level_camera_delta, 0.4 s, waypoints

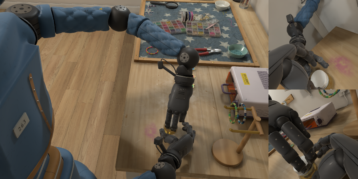R 139 709 497, -20 42 89, 97 0 22, 68, tips 17 4 123, 27 89 124, 6 89 125, -13 40 67. L 131 671 517, 0 100 0, 24 0 97, 52, tips 18 -12 124, 27 -80 125, 6 -82 125, -13 -40 65. Camera 742, 0 71 70, 100 1 0

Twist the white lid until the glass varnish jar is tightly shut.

R515464437500500500499t500500500i500501500m500500500r500500500 L484450506492491500498t500500500i500500500m500501500r500500501
